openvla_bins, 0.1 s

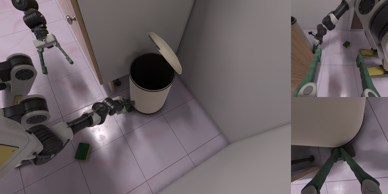R -114 48 1083, 28 0 96, 33 94 -9, 0. L -453 -155 846, 39 91 13, -91 41 -11, 124. Camera 1057, 7 -44 -90

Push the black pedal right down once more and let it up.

128 128 128 128 128 128 0 128 128 128 128 128 128 255
